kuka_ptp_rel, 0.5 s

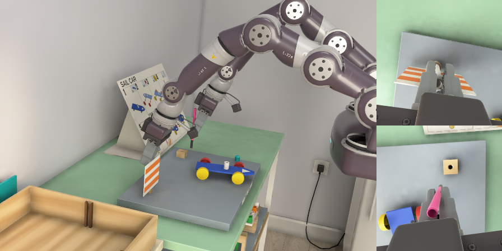R joints -10 55 -10 101 -3 13 5, 585 -102 141, 36 5 -93, 14 -99 0, 7. L joints 1 63 -7 81 0 25 0, 634 198 121, 31 1 -95, 2 -100 0, 12. Torso joints 755. Base. Camera 153 1425 642, 28 -91 -30, -95 -31 9

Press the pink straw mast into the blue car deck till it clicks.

R: PTP_REL {A1 -9.71, A2 -16.72, A3 10.99, A4 14.87, A5 -31.81, A6 -7.84, A7 37.72}
R: GRIP(0.0)
L: PTP_REL {A1 0.00, A2 0.10, A3 -0.03, A4 -0.13, A5 0.00, A6 0.08, A7 0.00}
L: GRIP(0.0)
